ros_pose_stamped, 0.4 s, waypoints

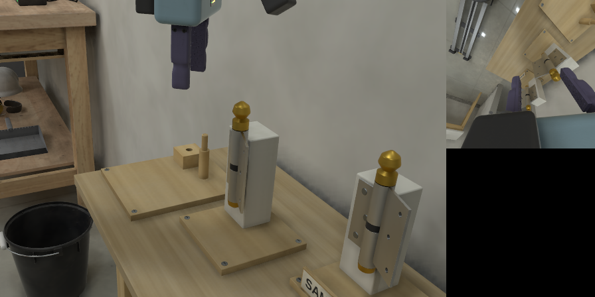R 524 -89 229, -1 -1 -100, 64 77 -1, 60. Camera 332 -520 371, 44 79 -43, 88 -47 5
pose: {position: {x: 0.5237, y: -0.0892, z: 0.2290}, orientation: {x: -0.338, y: -0.941, z: 0.006, w: 0.003}}
gripper: {position: 0.0596}

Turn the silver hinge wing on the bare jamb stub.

finished: true
